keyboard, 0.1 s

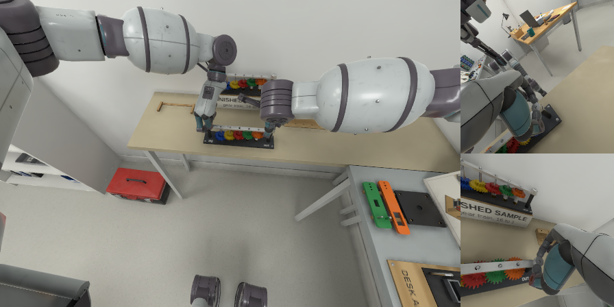R 160 500 424, -2 100 0, 61 2 79, 9, tips 26 37 133, 26 76 135, 9 56 78. L -82 499 446, 2 100 1, 29 -1 96, 8, tips 24 -38 132, 27 -77 135, 9 -55 79. Base. Camera 577, 0 84 54, 100 0 0

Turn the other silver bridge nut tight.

R> e2 x9 L> e2 x8
